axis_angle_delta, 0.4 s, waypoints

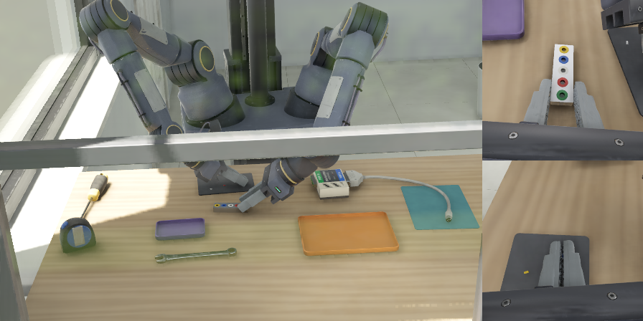R 371 -109 18, -8 78 -63, 99 10 0, 2. L 489 -117 20, -20 -76 -62, -97 25 0, 25. Base. Camera 1985 -278 863, -89 9 -44, 13 99 -5

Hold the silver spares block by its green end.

right position: 0.1 -0.1 0.3; rotation: -0.05 0.21 -0.98 0.2; gripper: 0.6
left position: 0.0 0.0 0.0; gripper: 0.0
base: 0.0 0.0 0.0
